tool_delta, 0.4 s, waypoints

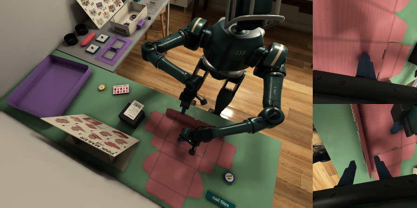R 134 831 399, -9 97 -20, -44 -22 -87, 46. L 107 924 250, -48 87 14, -74 -49 46, 0. Base. Camera 1720, -3 88 47, 100 4 0

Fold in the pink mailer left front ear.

R498503545493499500480 L498497506501499500501 B500500500
